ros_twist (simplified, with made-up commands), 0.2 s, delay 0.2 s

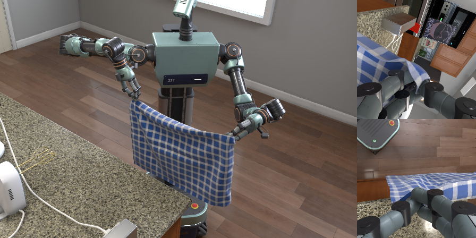R 343 -276 1218, 16 34 -93, 65 67 36, 0, tips 0 -4 146, 12 3 147, -12 7 147. L 674 71 1225, 42 -88 -21, 39 -3 92, 0, tips 0 6 146, 12 -5 149, -12 2 146. Camera 1742 -362 2061, -81 17 -56, 17 98 6

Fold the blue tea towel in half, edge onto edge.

right_twist: {linear: {x: 0.000, y: 0.000, z: 0.000}, angular: {x: 0.00, y: 0.00, z: 0.00}}
right_gripper: {position: 0.000}
right_thumb: {thumb_x: 0.000, thumb_y: 0.000, thumb_z: 0.000}
right_index: {index_x: 0.000, index_y: 0.000, index_z: 0.000}
right_middle: {middle_x: 0.000, middle_y: 0.000, middle_z: 0.000}
left_twist: {linear: {x: 0.000, y: 0.000, z: 0.000}, angular: {x: 0.00, y: 0.00, z: 0.00}}
left_gripper: {position: 0.000}
left_thumb: {thumb_x: 0.000, thumb_y: 0.000, thumb_z: 0.000}
left_index: {index_x: 0.000, index_y: 0.000, index_z: 0.000}
left_middle: {middle_x: 0.000, middle_y: 0.000, middle_z: 0.000}
